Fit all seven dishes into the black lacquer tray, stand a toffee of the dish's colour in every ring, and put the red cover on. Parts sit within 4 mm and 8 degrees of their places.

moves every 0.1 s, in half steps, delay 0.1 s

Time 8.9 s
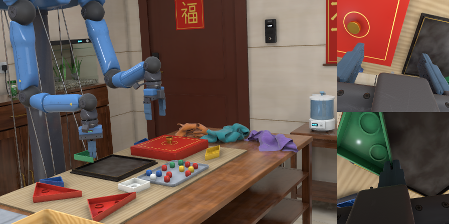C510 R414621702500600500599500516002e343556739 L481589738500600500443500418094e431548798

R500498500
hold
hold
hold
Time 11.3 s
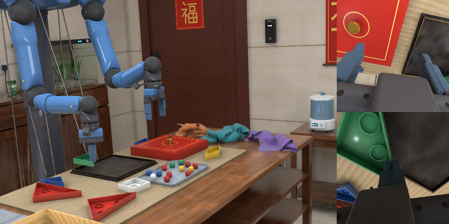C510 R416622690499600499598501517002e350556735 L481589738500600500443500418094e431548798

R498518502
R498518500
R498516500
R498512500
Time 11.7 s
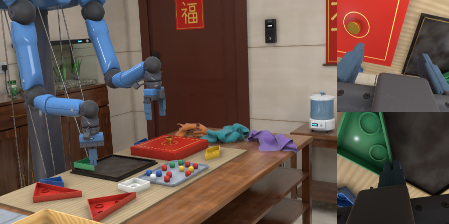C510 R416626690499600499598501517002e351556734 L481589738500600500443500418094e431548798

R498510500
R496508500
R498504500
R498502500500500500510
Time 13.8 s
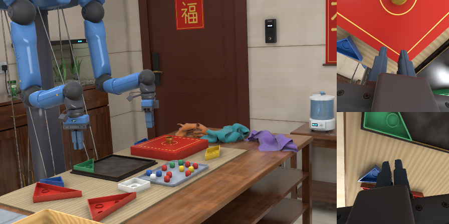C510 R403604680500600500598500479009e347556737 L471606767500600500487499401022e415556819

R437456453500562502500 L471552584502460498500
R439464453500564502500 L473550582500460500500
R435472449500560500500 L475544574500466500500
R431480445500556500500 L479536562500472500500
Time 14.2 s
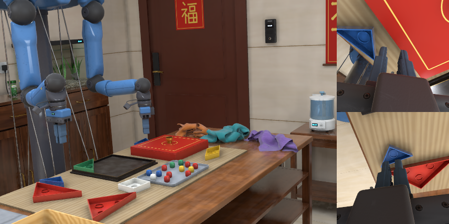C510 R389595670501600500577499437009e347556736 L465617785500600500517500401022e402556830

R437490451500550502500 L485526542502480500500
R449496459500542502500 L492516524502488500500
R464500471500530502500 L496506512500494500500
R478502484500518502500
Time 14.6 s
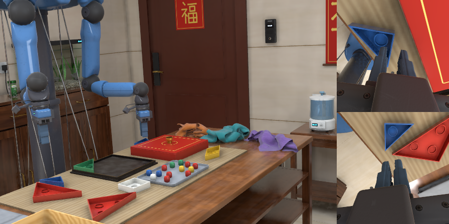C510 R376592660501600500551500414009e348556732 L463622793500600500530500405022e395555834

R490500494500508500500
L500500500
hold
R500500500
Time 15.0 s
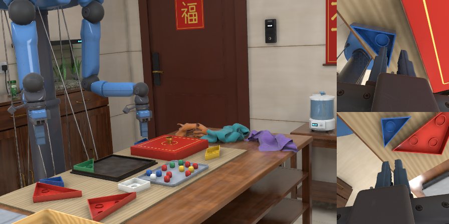C510 R374592659501600500546500411009e348556731 L462622793500600500530500405022e394555834

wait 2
L502510500
L502520500
L500530500502500498500
L500536500
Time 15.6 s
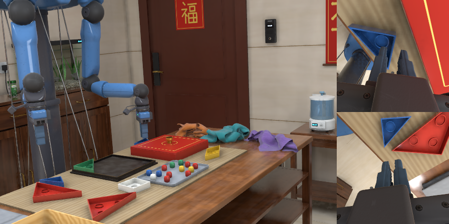C510 R374593659501600500546500411009e348556731 L463624793500600500530500405022e395555834

L500532500
L500524502
L500512502
hold
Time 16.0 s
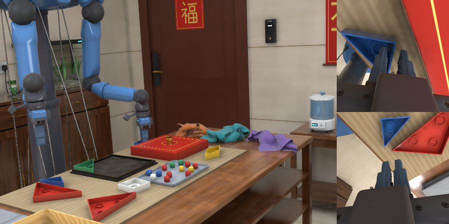C510 R374593659501600500546500411009e348556731 L463631793500600501530501405022e396555833

hold
L500500500500500500478
hold
hold
hold
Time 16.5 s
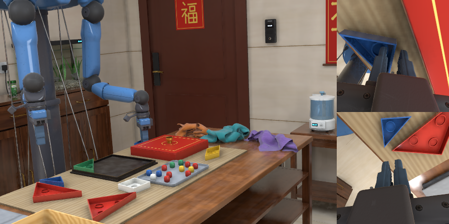C510 R374593659501600500546500411009e348556731 L463632793501600501530501405018e396555833

hold
hold
L500492500
L500482500
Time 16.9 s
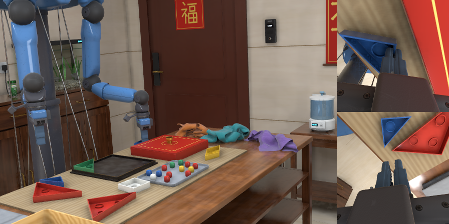C510 R374593659501600500546500411009e348556731 L463632793501600501530501405002e396555833

L498464498
L494442492
L486438478
L475452456500502500500
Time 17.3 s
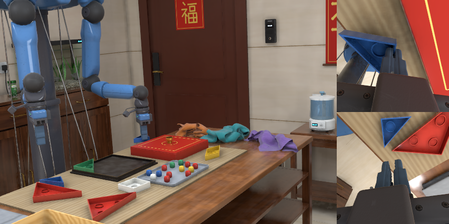C510 R374593659501600500546500411009e348556731 L462624792501600501530500405002e395555834

L465472435500504502500
L457488419500506502500
L451498411498506500500
L447500409498504500500
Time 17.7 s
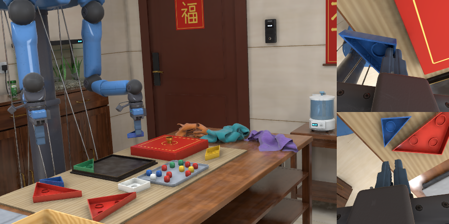C510 R374593659501600500546500411009e348556731 L455617779501600501528501404002e398555835

L447500409498504502500
L449500409498506502500
L449500409500506502500
L449502409500506502500
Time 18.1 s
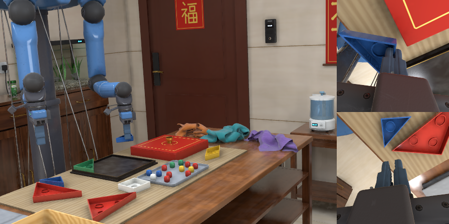C510 R374593659500600500546500411009e348556731 L445617762501600501525501403002e405556830

L449506409498506502500
L449510409
L451512413500502500500
L455512421500504500500
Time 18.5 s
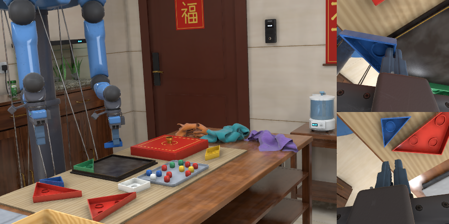C510 R374593659500600500546500411009e348556731 L433618740501600501520501402002e410556817

L465510437
L479508460498502502500
L488504480
L496500494
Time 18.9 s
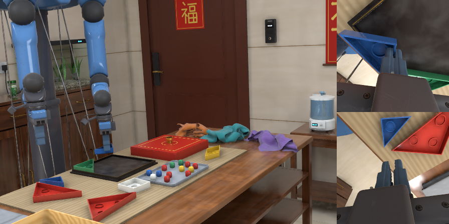C510 R374593659501600500546500411009e348556731 L425621727501600501518501402002e411553805

hold
hold
hold
L500508500
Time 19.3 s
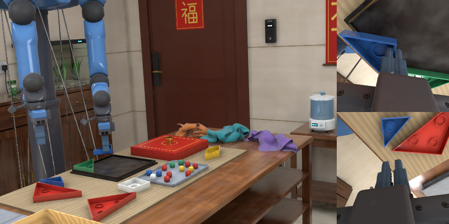C510 R374593659501600500546500411009e348556731 L424621726500600500518500402002e411553804

L502518500
L502520500
L500518502
L500518502
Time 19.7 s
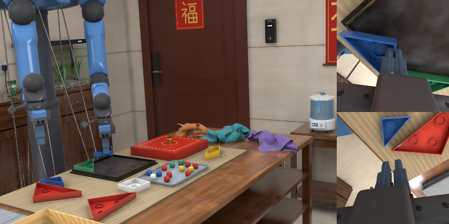C510 R374593659501600500546500411009e348556731 L425624726500600500518500402002e411553803

L500518502
L500516500
L498514500
L498510502
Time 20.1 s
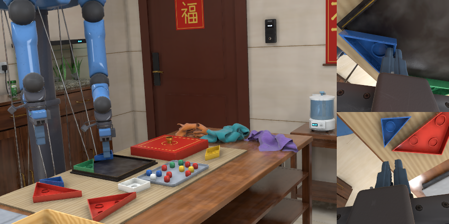C510 R374593659501600500546500411009e348556731 L425628726500600500518500402002e411553803

L498508502
hold
L500502500500502500511
hold
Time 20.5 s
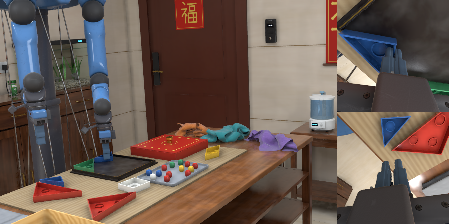C510 R374593659501600500546500411009e348556731 L424630726500600500518500402002e411553803

hold
hold
hold
hold
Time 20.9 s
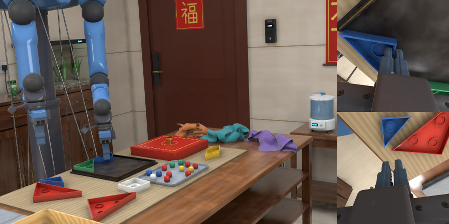C510 R374593659501600500546500411009e348556731 L424630726500600500517500402013e411553803

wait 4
L498500500
hold
hold
hold
R510504496500506500513 L500486502
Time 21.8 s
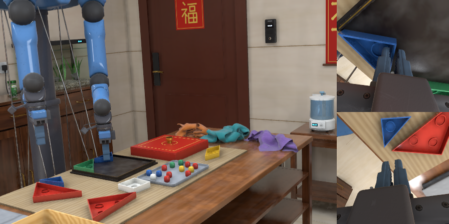C510 R374593659501600500546500411009e348556731 L424630726500600500517500402013e411553803

R524510492502512498500 L500470502
R548518487502520492500 L504450506
R570526479504530488500 L508434512500498500500
R588532475504538486500 L520434528500488500500
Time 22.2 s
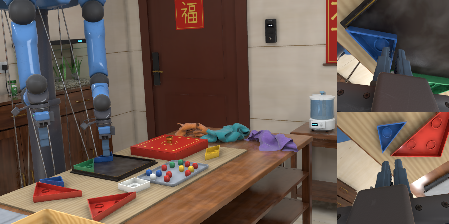C510 R380595657503600501538500408009e349556729 L424624727500600500517500401013e411553805

R600536472502544484500 L531446548502478500500
R604536470502546482500 L543462569502470500500
R605536468500546482500 L553474583500466500500
R603536468498544482500 L557478587500466500500
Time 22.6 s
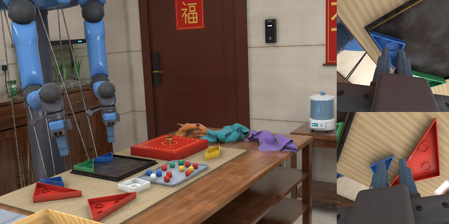C510 R401603651515599501507500400022e355554720 L431612736500600500531500405013e410555814

R603536468498544482500 L557478587502466500500
R603538466496546482500 L555478587502464500500
R603538464494546482500 L555478587502464498500
R603536464492546484500 L557478587502464498500
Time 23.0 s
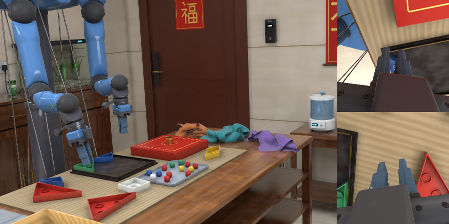C510 R423611643526596493473500404022e363551713 L443607755500600500555500416013e407556826

R601534464490546484500 L557476589502464500500
R591532467490540486500 L557476589500466500500
R576528473492534488500 L557478589502466498500
R554518479492526492500 L557478587502466498500
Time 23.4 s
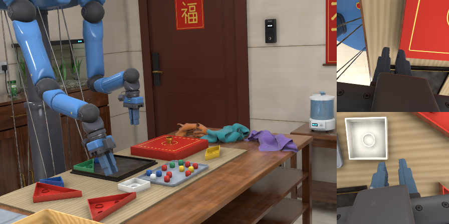C510 R445620636531592478444500417022e374546706 L455601774499600500575500434013e402556832

R532510486494516494500 L555478587502464500500
R514504494 L555476587502464500500
L557476587502464498500
L555480585502458498500
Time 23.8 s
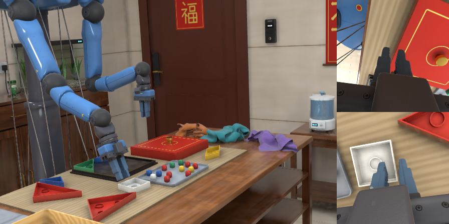C510 R453623633532590471433500426022e381541702 L468596793499600500590501456013e400556830

L553484583502454500500
L557488585502462500500
L557492587502472500500
L553496581502476498500
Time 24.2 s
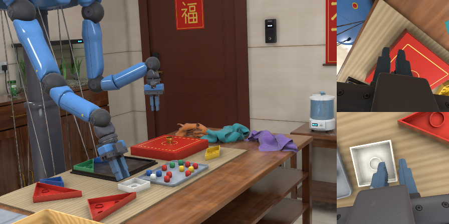C510 R453623633533590471433500426022e381541703 L479593811499600500599501484013e405556827

L545500569502478498500
L533502551502484500500
L520502530502490500500
L510500514
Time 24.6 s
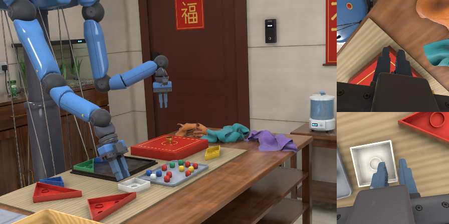C510 R453623633532590471433500426022e381541703 L489592826499600500600501500013e413556826

hold
hold
hold
R500506500
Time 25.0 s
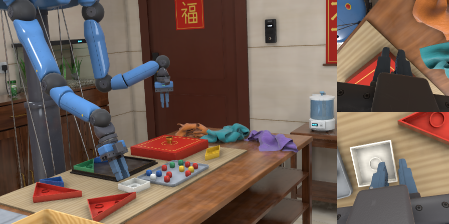C510 R453623632532590471433500426022e381541703 L490593828499600501600500502013e414556826

R500516500
R498524500
R498528500
R500526500
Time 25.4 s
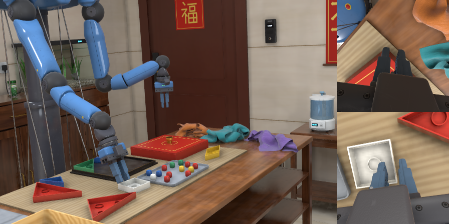C510 R453626632532590471433500425022e382540701 L490593828500600501600500502013e414556826

R500518500500500500478
R500508500
hold
hold
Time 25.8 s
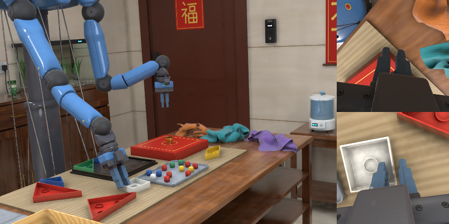C510 R453630632532590471433500425016e384538699 L490593828500600501600500502013e414556826

hold
hold
R500498500
R500486500
R500470502
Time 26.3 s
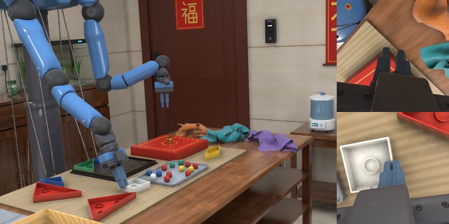C510 R453630632532590471433500426002e385538699 L490593828500600501600500502013e414556826

R494452514
R486442532500498500500
R475456556500482500500
R469476578500466500500
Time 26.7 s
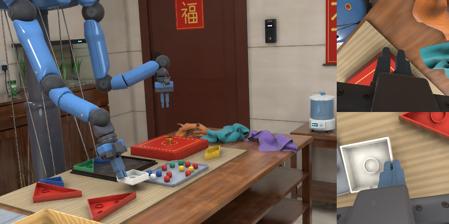C510 R451621636532590471434500425002e378544706 L490593827499600501600500502013e414556826

R461492593500460500500
R456500603500458500500
R456502607500460498500
R456500607502460498500
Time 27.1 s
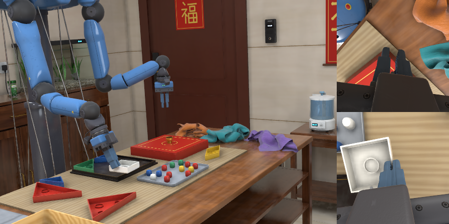C510 R443618655539590481457499410002e363553721 L490593828500600501600500502013e414556826

R454502607502456500500
R454502607500452500500
R454504605500456500500
R456506601502464500500
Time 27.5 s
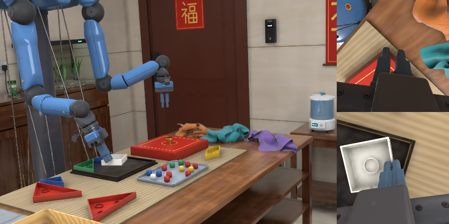C510 R434618678543590494488499401002e349556735 L490593828500600501600500502013e414556826

R459506595502470500500
R463506583500474500500
R473504560500480500500
R485502536502486500500
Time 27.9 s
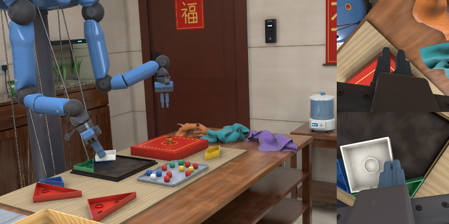C510 R425619699543590504512499401002e336555745 L490593828500600501600500502013e414556826

R494502518
hold
hold
hold
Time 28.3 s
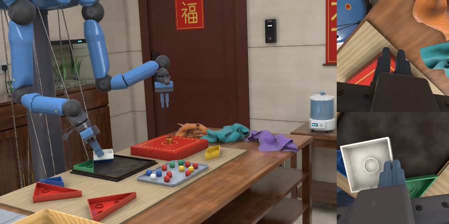C510 R423619704542590508518500402002e334555746 L490593828500600501600500502013e414556826

R500506500500500498500
R500514500502500498500
R500518500
R500518498
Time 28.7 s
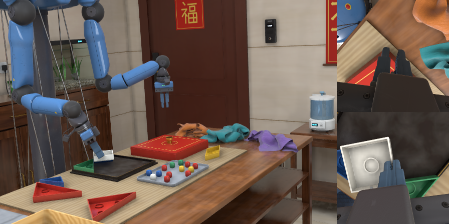C510 R423621704543590508518500402002e334555746 L490593828500600501600500502013e414556826

R500518500
R500518502
R498516502
R498514502
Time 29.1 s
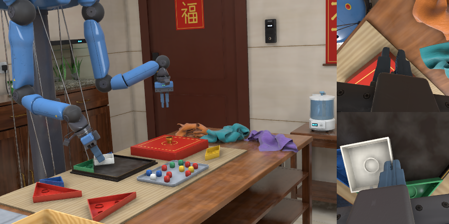C510 R423625704543590508518501402002e335555746 L490593828500600501600500502013e414556826

R498510500
R498506502
R498504502
R498504500500500500511
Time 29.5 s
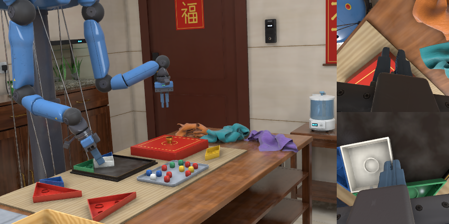C510 R422628704543590508518501402002e335555746 L490593828500600501600500502013e414556826

hold
R500500500
hold
hold
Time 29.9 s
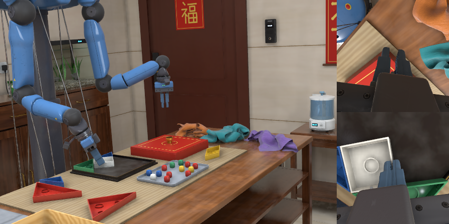C510 R422628704543590508518500402002e335555746 L490593828500600501600500502013e414556826

hold
hold
hold
R500486500
R498472498
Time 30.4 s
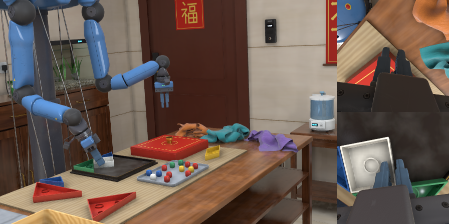C510 R422629704543590508518501402013e335555746 L490593828500600501600500502013e414556826

R492462492500502500500
R486458484500508502509
R478472470498526510500
R469490456498546516500
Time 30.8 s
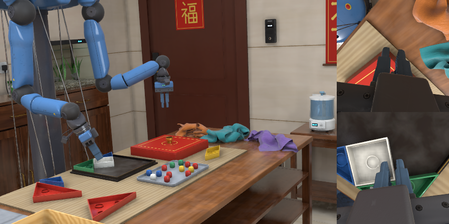C510 R421621702543590507515501401013e334555747 L490593828500600501600500502013e414556826

R459500445500556518500
R451502439502560520500
R451502439504562520500
R453502443508562518500
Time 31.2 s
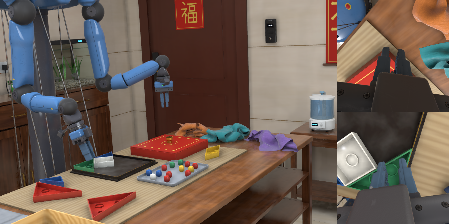C510 R412620691530595493476500403022e334555748 L490593828500600501600500502013e414556826

R453504447510560518500
R453506447510560518500
R451508441512560516500
R447510437514558514500
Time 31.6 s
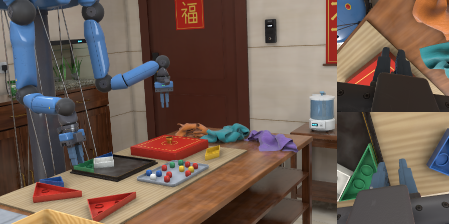C510 R401621679513599489435500424022e340556744 L490593828500600501600500502013e414556826

R449510443514552510500
R459510453514546508500
R472508468510534506500
R484504480506520504500
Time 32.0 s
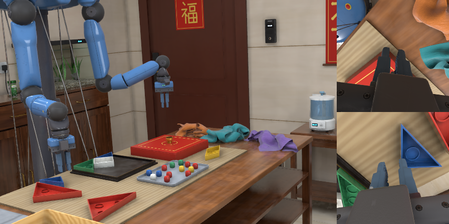C510 R391623667502600497410501456022e347556736 L490593828500600501600500502013e414556826

R492502492502508502500
hold
R500498502
hold
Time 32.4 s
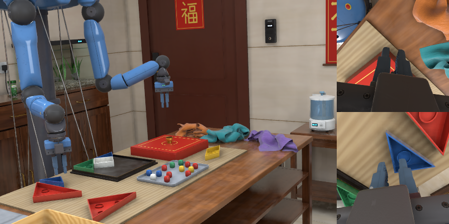C510 R388624664500600500406500465022e348556733 L490593828500600501600500502013e414556826

R500500500
R500508500
R500516500
R500524500
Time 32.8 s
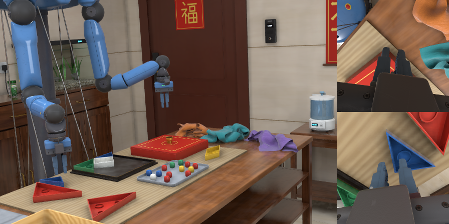C510 R389624664500600500406500465022e348556733 L490593828500600501600500502013e414556826

R502530502
R500526502
R500518500
hold
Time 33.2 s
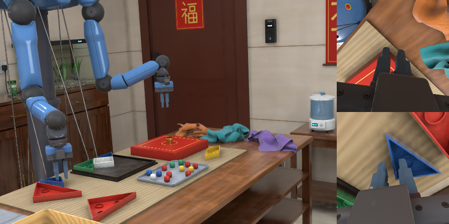C510 R389630665500600500407500464022e349556732 L490593828500600501600500502013e414556826

R500502500
R500500500500500500478
hold
hold
hold
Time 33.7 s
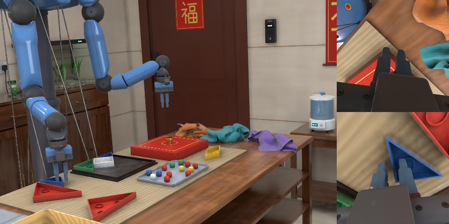C510 R389631664500600500407500465022e349556732 L490593828500600501600500502013e414556826

hold
hold
R500498500
R500488500
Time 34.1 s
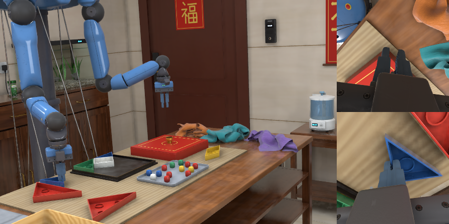C510 R389631664500600500407500465002e349556732 L490593828500600501600500502013e414556826

R500474502
R508456508
R520444516500502500500
R542454531500506500500
